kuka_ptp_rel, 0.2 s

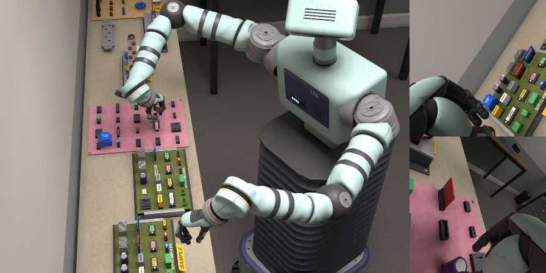R joints 95 81 -103 98 -111 121 -25, 405 -397 867, 0 0 -100, -96 -26 0, 19, tips 13 17 104, 13 61 105, 6 37 62. L joints 81 41 -23 60 101 -102 11, 681 200 1024, 0 0 -100, -71 70 0, 10, tips 13 -28 105, 18 -51 105, 4 -51 106. Torso joints 194. Base. Camera 1195 930 2160, -44 -59 -67, -80 60 0

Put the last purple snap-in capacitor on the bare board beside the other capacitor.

R: PTP_REL {A1 -1.86, A2 -0.98, A3 0.37, A4 -0.75, A5 0.31, A6 -1.90, A7 1.04}
R: GRIP(19.6)
L: PTP_REL {A1 0.02, A2 -0.03, A3 -0.01, A4 -0.07, A5 -0.02, A6 0.01, A7 -0.04}
L: GRIP(10.1)
